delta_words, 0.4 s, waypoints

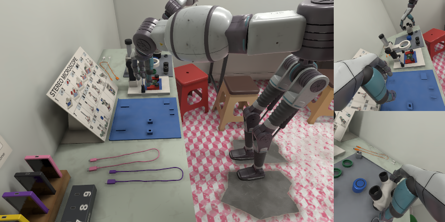R -77 561 1392, 0 100 0, -100 0 3, 98, tips 22 0 153, 34 117 155, 9 119 155. L -100 453 739, 0 100 0, 54 0 -84, 47, tips 21 -24 153, 34 -92 155, 9 -92 154. Base. Camera 1478, 0 65 76, 100 1 0

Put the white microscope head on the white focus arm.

R up 1 tipaway 0 close 23t502539497i499479500m499480498 L right 1 near 1 open 1t500500500i500499500 B500500500
